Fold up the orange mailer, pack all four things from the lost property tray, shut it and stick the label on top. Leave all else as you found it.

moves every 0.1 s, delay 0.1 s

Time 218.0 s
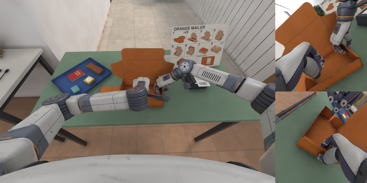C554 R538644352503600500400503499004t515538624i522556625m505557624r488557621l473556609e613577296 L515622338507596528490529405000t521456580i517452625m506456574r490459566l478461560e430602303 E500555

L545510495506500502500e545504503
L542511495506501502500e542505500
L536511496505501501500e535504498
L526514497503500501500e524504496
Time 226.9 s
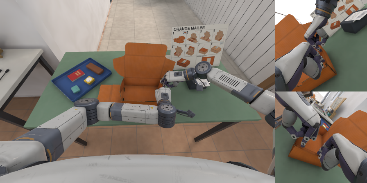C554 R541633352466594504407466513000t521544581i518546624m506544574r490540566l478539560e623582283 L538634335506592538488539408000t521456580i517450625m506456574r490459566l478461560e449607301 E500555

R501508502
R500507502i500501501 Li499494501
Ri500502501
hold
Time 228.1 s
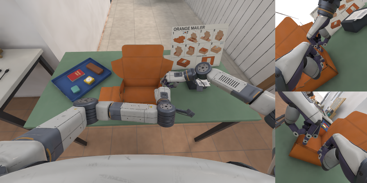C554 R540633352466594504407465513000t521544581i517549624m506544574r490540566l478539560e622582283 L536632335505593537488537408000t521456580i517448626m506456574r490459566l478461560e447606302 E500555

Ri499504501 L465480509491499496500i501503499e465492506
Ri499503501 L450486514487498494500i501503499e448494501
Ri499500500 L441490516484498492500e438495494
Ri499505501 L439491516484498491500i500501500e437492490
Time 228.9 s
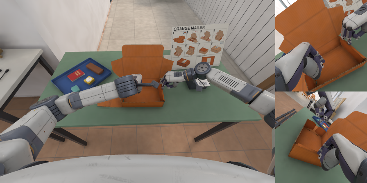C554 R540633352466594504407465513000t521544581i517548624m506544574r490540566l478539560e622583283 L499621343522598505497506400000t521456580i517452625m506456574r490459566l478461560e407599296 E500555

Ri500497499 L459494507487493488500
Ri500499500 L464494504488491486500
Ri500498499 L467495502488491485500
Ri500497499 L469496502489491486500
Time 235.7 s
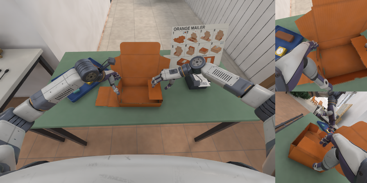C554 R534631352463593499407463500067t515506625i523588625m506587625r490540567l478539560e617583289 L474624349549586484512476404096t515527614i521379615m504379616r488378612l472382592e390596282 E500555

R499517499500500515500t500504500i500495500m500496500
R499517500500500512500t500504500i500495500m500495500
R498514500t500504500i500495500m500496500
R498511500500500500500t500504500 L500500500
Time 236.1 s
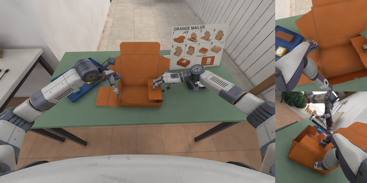C554 R533637352449586499414449500056t515510625i523582625m506582625r490540567l478539560e614591286 L474624349549586484512476404096t515527614i521379615m504379616r488378612l472382592e390596282 E500555

R498506500t500507500i500497500m500497500r500500499l501500499
Rr500500498l501500498
Ri500498500r500500497l500500497
Rt500497500i501500500m501500500r500500501l500500501
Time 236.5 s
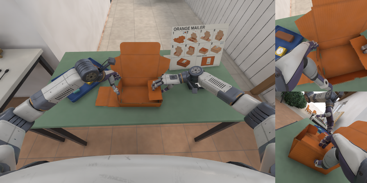C554 R533638352450587499413450500048t515517625i523580625m506580625r490540565l479539558e614592286 L474624349549586484512476404096t515527614i521379615m504379616r488378612l472382592e390596282 E500555

Rm501500500
Ri500501500m499500500 L499504500
Rm499500500 L498512501
L498518501
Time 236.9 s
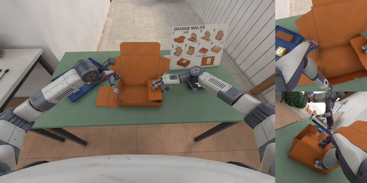C554 R533639352450587499413450500052t515513625i524581625m506581625r490540566l479539560e614592286 L474626349549586484511476404096t515527614i521379615m504379616r488378612l472382592e390597281 E500555

Rm500499500 L502518501
L507513500
Ri500499500 L513509500
L515506500
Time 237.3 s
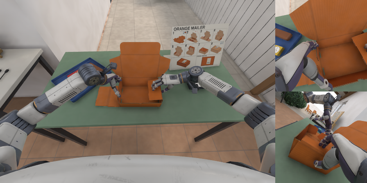C554 R533639352450587499413450500052t515513625i524581625m506581625r490540566l479539560e614592286 L476631349549586484512476404096t515527614i521379615m504379616r488378612l472382592e392600281 E500555

Rm500498500 L515506499
L510507498
L505510497m501499500
R499500500 L502511495
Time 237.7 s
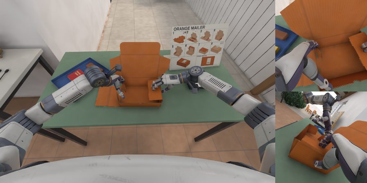C554 R533639352450587499413450500052t515513625i524580625m506581625r490540566l479539560e614592286 L480634348549586485512476404096t515527614i523378614m503379616r488378612l472382592e394602282 E500555

R497499500500501501500 L501510493
R496498500500501502500m501499500e501499501 L500509492i497502501m502500500
Ri500501500 L500509491i496503501
L500509492i495503501m503501500e496500496
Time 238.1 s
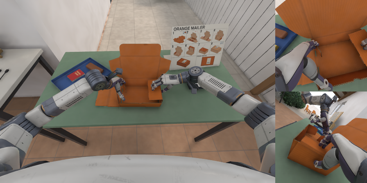C554 R532638352449586500414449501052t515512625i524580625m507580625r490540566l479539560e614591286 L480636346549586486512477403096t515527614i524378614m503378616r488378612l472382592e394603280 E500555

Rm500501500 L500510494i495503501
Rt500501500 L500509496i494502501
Lm504501501
Li493502501
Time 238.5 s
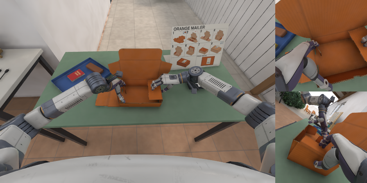C554 R531638352449586500414449501053t515512625i524581625m507580625r490540566l479539560e614591287 L481638345549586486512478403096t515527614i524379615m503378615r488378612l472382592e393603279 E500555

hold
Li492503501
L500505499498501499500t500502499i492500499m505498499r500498498l499498498
R499502501500500496500t500508500i500497500m499497500r500500499l500500499 L499507497502502499500i491500498
R498503501500500493500t500508499m499496499r500500497l500500497 L499510496506502499500t500502499i491500498m506498499
R498502501500500493500i500496500 L499514496510500500500
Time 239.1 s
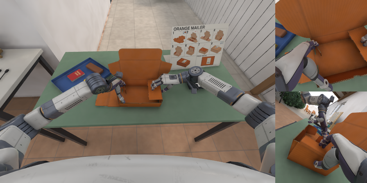C554 R531638352451587500413451500051t515514625i524579625m506580625r490540566l479539559e614590287 L480638344548587488510481402096t515529613i523378613m502378614r488376610l471381590e392604277 E500555

Rt500507499i500496499m500495499r500500497l501500497 L501515497511497500500i491501500m507498500
Ri500497500m500496500r500500497l501501498 L504516498510494500500
Rt500508500l501501498 L506516499508492499500i490502500m508497500
Rt500506500i500499500m500498500r500501498l500501498 L505514501505493499500
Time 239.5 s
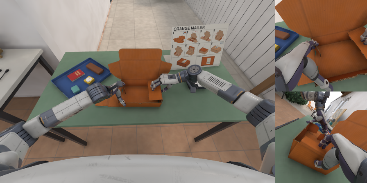C554 R531638353455590500410455500047t515515624i524576625m506577625r490540562l479540556e614589288 L481642344548588504515497401096t517531612i523374611m502376614r488376610l471380590e393609271 E500555

Rt500504500i500501500m500499500 Li490505502m510499500
Rt500503500r500501499 Lt496499501
Rm500501500r500501501l500499501 Li490506503m511500500
Rt500502500l500499502 Lt495498501i490507503m511501500
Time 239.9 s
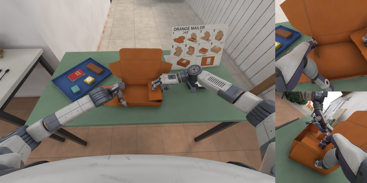C554 R532638353456590500410456500048t515514625i524577625m506577625r490541560l479541554e614589288 L482642344548587507519498402096t518531612i522374611m501375614r488376610l471380590e394609271 E500555

Rr500500502l500499502 Lt495497501i489508503m512501500
Ri500501500r500499502l500500502 Lt496497501
Lt498497502i494504502m506499500r500505504l501504504
Rr500500502l501500501 Lt500494503i497504502m504500500
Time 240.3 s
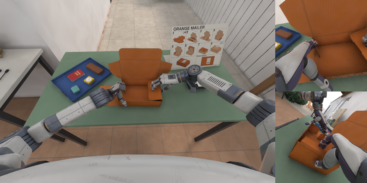C554 R531638352455590500410455500049t515514625i524578625m506578625r490540563l478539557e614589288 L482642345548587510520500402096t515531612i523375611m502376613r488376610l471380590e394610270 E500555

Rt501502500l501500501 L501509500t500494504i498504503m503501501
L503509501498497499500
Rl500500501 L505508501498493499500m502501501
L507506502498490499500i496504502
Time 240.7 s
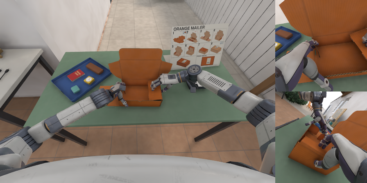C554 R531638352455590500410455500049t515514625i524578625m506578625r491541564l479540558e614589288 L483643345548587511522500402096t515528614i525375612m502376613r488381614l472384594e396612270 E500555

L507505502498490499500
L505504501498493500500t501496502i496505502m502503502r500501501l500501501
Lt501498501i496504502m502502502
Lt501499500i497502501
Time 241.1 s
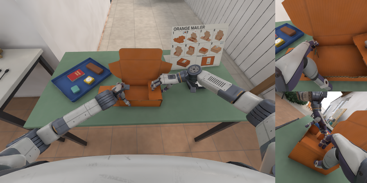C554 R531638352455590500410455500049t515514625i524578625m506578625r491541564l479539558e614589288 L484643345546587516533500406096t514526615i524377613m502376613r488382615l472385594e401615269 E500555

Rr500500501 L501505500498500499500t501500500m502502501
Rt500502500 Lt501501500
Lt501501500
Lt501501499i496501501m502502501
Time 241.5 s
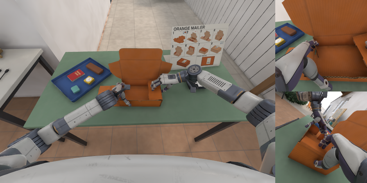C554 R531638352455590500410455500049t515514625i524578625m506578625r491541565l479539559e614589288 L485643345546587516533500406096t514527614i525377613m502375613r488382615l472385595e401615269 E500555

R499502501500500495500t500507499i500498500m500498500r500500499 L501505501
R498503501500500488500t500509499i500497500m500497500r499500498l500500498 L501506501
R497503501500501483500i500497500r499500497 L500507501
R497503501499501481500t500508499i500497499m500497499r500500497l500500498
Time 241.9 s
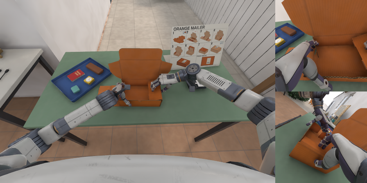C554 R531639352467594500406467501044t515517624i524576625m506576625r490541563l478540557e614586290 L485643345546587516533500406096t514528614i525375612m502375613r488382615l472385595e401615269 E500555

R499504501499501483500i500497499m500497499l500501498 Lt501501499
R500505502500500484500t501508499i500497500m500496500r500501498
R501505501500500486500t501508499i499497500m500496500r500501498l501501498e496485512
R501505501500500489500t501509499i499496500m500495499r500501498 L500506500497500499500
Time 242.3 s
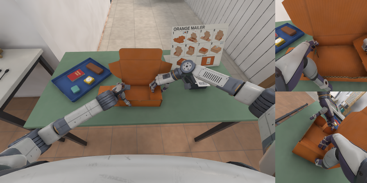C554 R532641352488599500401488501035t515522624i524572625m506572625r490541561l478541555e613580295 L485643345546587516533500406096t514528613i525375612m501375613r488382615l472385595e401616269 E500555

R501505501500500492500t501509499i500495500m500495499r500501498l500500498
R502504501500500494500t501510499i500495500m500494499r500501498
R502503501t501510498i500494499m500494499r500501498l500501498
R503503501t501511498i499494499m500494499r500501498
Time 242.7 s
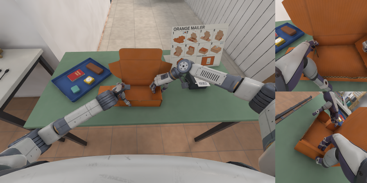C554 R533642352497600500400497501024t516528623i523567625m506567624r490542558l478541553e612578297 L485643345546587516533500406096t514528613i525375612m501375613r488382615l472385595e401615269 E500555

R503503501i500494499m500494499
R503502501t500509498r499500499l500500499
R503501501t500508498i500495499m500495499
R503501501t500508498r500500499
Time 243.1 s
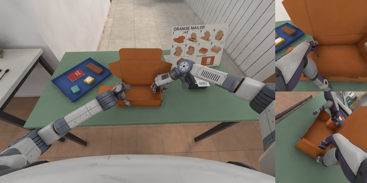C554 R534643352497600500400497501015t515533623i523563624m506563624r490543557l478542551e613578296 L485643345547587516533500406096t514528613i525375612m502375613r488382615l472385595e401616269 E500555

R502501501499500501500i499495499m500495499
R502501501499500502500t501506499
R501501501500500502500t501506499i499495499m500495499
Rt501506499
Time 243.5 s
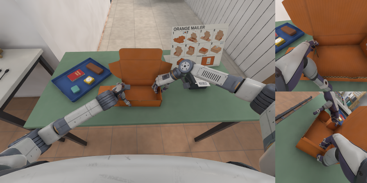C554 R535643352495600499400495501009t515536622i523560624m506561624r490543556l478542551e613578296 L485643345547587516533500406096t514528613i525375612m501375613r488382615l472385595e401616269 E500555

Rt501506499i500495499m499495499
Rt501506498
Rt501507498i500495499m500495498
hold
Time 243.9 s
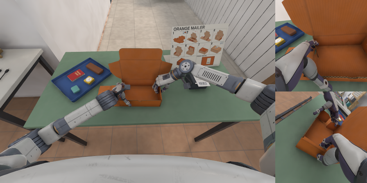C554 R535643352495600500400495501006t515537622i523558624m506558624r490543556l478542551e613578296 L485643345547587516533500406096t514528613i525375612m501375613r488382615l472385595e401616269 E500555

hold
Rt501507498
R500503501500500501500t500506499m499496499
R500506502500500502500t500505499i499497499m499497499
R501509502500500503500t500504499i500498499
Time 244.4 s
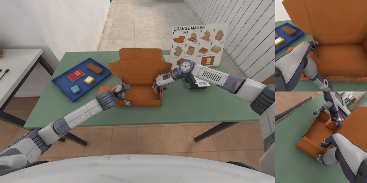C554 R535643353494600500400494501005t515537623i523557624m506558624r490543556l478542551e613579295 L485643345547587516533500406096t514528613i525375612m502375613r488382615l472385595e401616269 E500555

R501511502m500498500
R501512502499500502500i500499500m500499500
R502514502
R502516502499500501500t500505499
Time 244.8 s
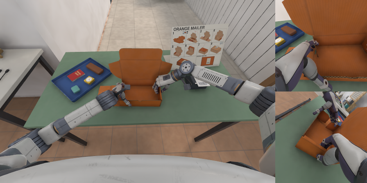C554 R535644353490600501400490501007t515535623i523557624m506557624r490543555l478542551e613581295 L485643345547587516533500406096t514528613i525375612m501374613r488382615l472385595e401616270 E500555

R503518501498500501500t501506499
R503519501
hold
hold
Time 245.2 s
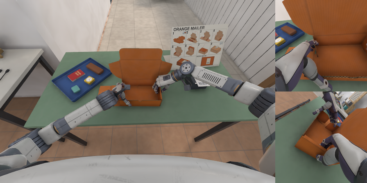C554 R535645354489599503401489500008t516534624i523556624m506557624r490543554l478542551e613581295 L485644346547587516533500406096t514528613i525375612m501374613r488382615l472385595e401616271 E500555

Ri500501500
L501506502
Rt500507498
hold
Rt500509497i500499500
R503514499t501515495i499496499m500497498
R503509500t501517494i499495499m500496498
R502504500t501517494i499495499m500495498
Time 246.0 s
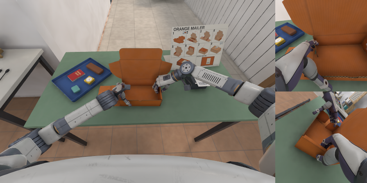C554 R535644354490599502401490500006t515535624i523556624m506556623r490544555l478542551e613581295 L485643345547587516533500406096t514528613i525375612m501374613r488382615l472385595e401616270 E500555

R502500500t502517494
Rt502517494m500495498
R501500501t502517494i499494498m500494498 L500506501
hold
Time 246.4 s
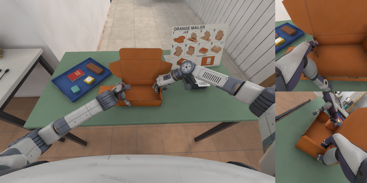C554 R535644353490600500400490500005t515536624i522556625m506556624r490543556l478542551e613581294 L485643345547587516533500406096t514528613i525375612m501375613r488382615l472385595e401616269 E500555

Rt502517494
Ri499493497m499493497
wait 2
R500503501
R500506501
R501508501
R501511501
